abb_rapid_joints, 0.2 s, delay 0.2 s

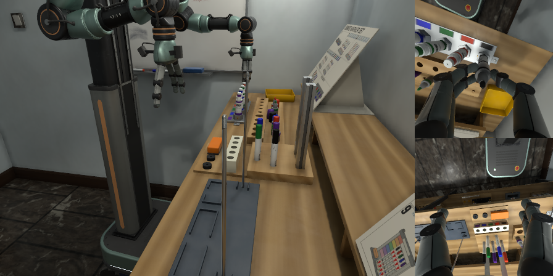R joints -32 2 134 1 -103 -89, 242 -241 998, 0 0 -100, 0 100 0, 126, tips 0 -75 146, 12 74 147, -12 74 147. L joints -13 26 103 25 -89 -64, 350 358 926, 0 0 -100, -35 94 0, 19, tips 0 19 145, 12 -17 146, -12 -18 146. Torso joints 930. Base. Camera 582 -932 1201, -29 87 -41, 95 31 -2
T_ROB_R: MoveAbsJ [-31.5,1.7,134.4,1.4,-103.0,-88.8], vmax, fine, tool0;
T_ROB_R: g_MoveTo 126.1;
T_ROB_R: Set_thumb [0.0,-74.9,145.6];
T_ROB_R: Set_index [11.5,73.6,146.7];
T_ROB_R: Set_middle [-11.5,73.6,146.7];
T_ROB_L: MoveAbsJ [-12.7,25.8,103.4,25.3,-89.5,-63.9], vmax, fine, tool0;
T_ROB_L: g_MoveTo 19.0;
T_ROB_L: Set_thumb [0.0,18.6,145.4];
T_ROB_L: Set_index [11.5,-17.1,146.4];
T_ROB_L: Set_middle [-11.5,-18.1,146.3];
Set_torso [930.1];
Set_base [0.0,0.0,0.0];

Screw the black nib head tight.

T_ROB_R: MoveAbsJ [-31.5,1.6,134.4,1.4,-103.0,-88.8], vmax, fine, tool0;
T_ROB_L: MoveAbsJ [-12.4,25.4,103.0,24.8,-89.7,-117.0], vmax, fine, tool0;
T_ROB_L: g_MoveTo 4.4;
T_ROB_L: Set_thumb [0.0,10.2,142.7];
T_ROB_L: Set_index [11.5,-11.6,144.9];
T_ROB_L: Set_middle [-11.5,-11.9,144.6];
